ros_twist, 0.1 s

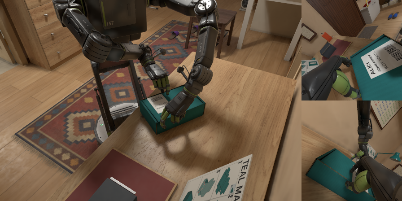R 418 99 84, 47 6 -88, 88 10 47, 17, tips 15 24 125, 15 69 126, 7 43 74, -10 40 66, -22 39 59. L 581 60 69, -1 0 -100, -15 99 0, 85, tips 15 3 124, 24 -97 126, 6 -97 125, -10 -40 66, -21 -39 60. Base. Camera 1145 -261 752, -69 27 -67, 39 92 -3

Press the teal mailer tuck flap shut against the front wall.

right_twist: {linear: {x: 0.000, y: 0.000, z: 0.000}, angular: {x: 0.00, y: 0.00, z: 0.00}}
right_gripper: {position: 0.017}
right_thumb: {thumb_x: 0.000, thumb_y: 0.000, thumb_z: 0.000}
right_index: {index_x: 0.000, index_y: 0.000, index_z: 0.000}
right_middle: {middle_x: 0.000, middle_y: 0.000, middle_z: 0.000}
right_ring: {ring_x: 0.000, ring_y: 0.000, ring_z: 0.000}
right_little: {little_x: 0.000, little_y: 0.000, little_z: 0.000}
left_twist: {linear: {x: 0.000, y: 0.000, z: 0.000}, angular: {x: 0.00, y: 0.00, z: 0.00}}
left_gripper: {position: 0.085}
left_thumb: {thumb_x: 0.000, thumb_y: 0.000, thumb_z: 0.000}
left_index: {index_x: 0.000, index_y: 0.000, index_z: 0.000}
left_middle: {middle_x: 0.000, middle_y: 0.000, middle_z: 0.000}
left_ring: {ring_x: 0.000, ring_y: 0.000, ring_z: 0.000}
left_little: {little_x: 0.000, little_y: 0.000, little_z: 0.000}
cmd_vel: {linear: {x: 0.000, y: 0.000}, angular: {z: 0.00}}
